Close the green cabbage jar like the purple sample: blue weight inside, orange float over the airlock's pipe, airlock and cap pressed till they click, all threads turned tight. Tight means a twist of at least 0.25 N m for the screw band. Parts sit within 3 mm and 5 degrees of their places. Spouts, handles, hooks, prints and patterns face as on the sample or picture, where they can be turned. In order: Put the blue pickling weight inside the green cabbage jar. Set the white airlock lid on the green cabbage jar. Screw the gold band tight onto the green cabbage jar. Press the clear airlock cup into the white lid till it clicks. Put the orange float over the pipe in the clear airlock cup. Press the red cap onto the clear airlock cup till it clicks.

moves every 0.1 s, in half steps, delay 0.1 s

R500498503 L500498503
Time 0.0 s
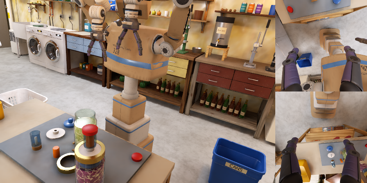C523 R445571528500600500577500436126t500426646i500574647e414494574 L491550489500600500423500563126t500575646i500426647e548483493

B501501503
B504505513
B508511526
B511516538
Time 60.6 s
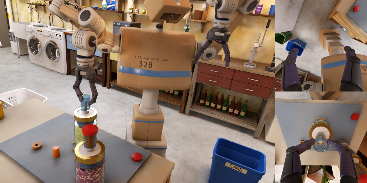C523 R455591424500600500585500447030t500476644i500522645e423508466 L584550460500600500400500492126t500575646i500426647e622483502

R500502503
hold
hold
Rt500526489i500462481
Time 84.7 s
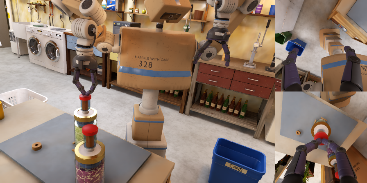C523 R455582424500600499599500484000t500494645i500508646e426502470 L584550460500600500400500492126t500575646i500426647e623483502

hold
hold
R497518503
R497508503
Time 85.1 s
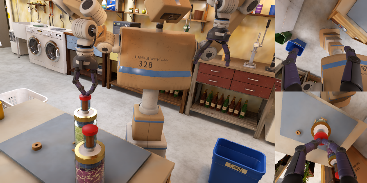C523 R455582424500600500599500484000t500494645i500508646e426502470 L584550460500600500400500492126t500575646i500426647e622483502

R500498503
R500486503
R499472504t500496501i500502500
R501462506t500484501i500514500
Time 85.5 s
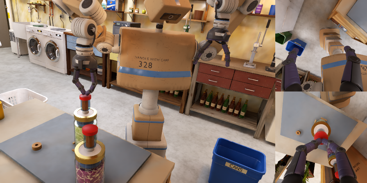C523 R454579423500600500599500484000t500494646i500508647e427501471 L584550460500600500400500492126t500575646i500426647e623483502

R503454505t500476500i500522500
R503450503t500480499i500520500
R500450503
R500456503t500496500e528474513
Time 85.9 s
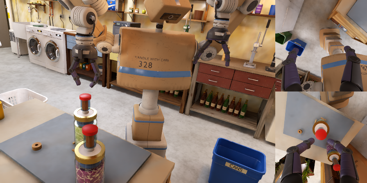C523 R455570424500600500599500484042t500470646i500529647e430497473 L584550460500600500400500492126t500575646i500426647e623483502

R500464503e528474513
R500474503e522482510
R500484503
R502490501
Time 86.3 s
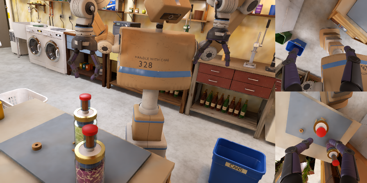C523 R454564424500600500599500484045t500469646i500530646e434492476 L584550460500600500400500492126t500575646i500426647e623483502

hold
hold
hold
hold
R500502510t500494500i500506500
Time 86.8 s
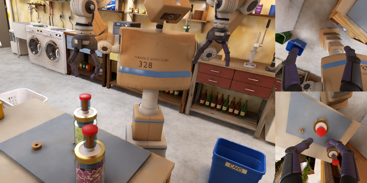C523 R455564424500600500599500484045t500469646i500531646e434492476 L584550460500600500400500492126t500575646i500426647e623483502

R496506517499498502500t500482500i500518500
R492514529499494502500t500481500i500519500
R487526544500492500500
R482540560500490500500
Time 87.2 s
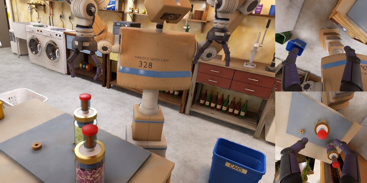C523 R453568429499600500599500487081t500450646i500548647e427494479 L584550460500600500400500492126t500575646i500426647e623483502

R476550571500488500500
R476560574501488498500
R478570575501488498500
R480578569500488500500
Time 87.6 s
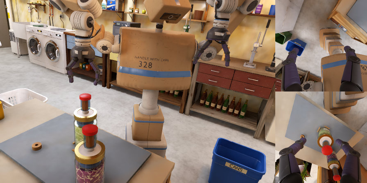C523 R447581444500600500600500496084t500449646i500550647e412502485 L584550460500600500400500492126t500575646i500426647e623483502

R482584560502488501500
R488582547502488501500
R493574533500490500500e471554484
R495560522500490500500e477552481
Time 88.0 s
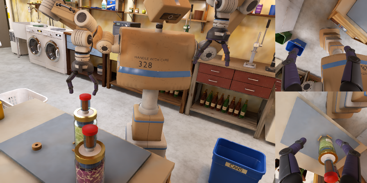C523 R444600454500600500600500505084t500449646i500550647e403513484 L584550460500600500400500492126t500575646i500426647e623483502

R498542512500492500500e487538484
R499524507e495520491
R502510504500498500500e499506494
R503502503
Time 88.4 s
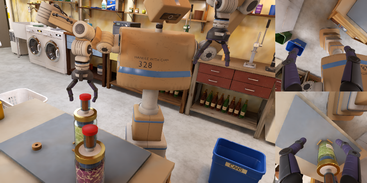C523 R443605455500600500600500508084t500449646i500550647e401518482 L584550460500600500400500492126t500575646i500426647e623483502

R503500503
hold
hold
hold
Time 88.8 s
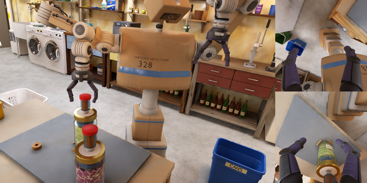C523 R444606455500600500600500508084t500449646i500550647e401518482 L584550460500600500400500492126t500575646i500426647e623483502

hold
hold
hold
hold
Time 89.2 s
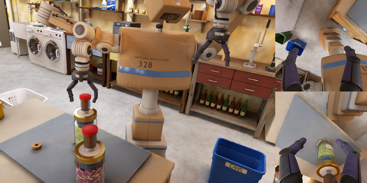C523 R444606455500600500600500508084t500449646i500550647e401518482 L584550460500600500400500492126t500575646i500426647e623483502

hold
hold
hold
hold
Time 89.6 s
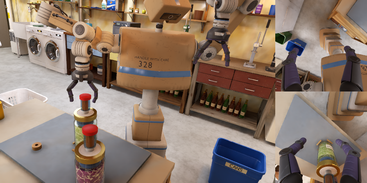C523 R444606455500600500600500508084t500449646i500550647e401518482 L584550460500600500400500492126t500575646i500426647e623483502

done
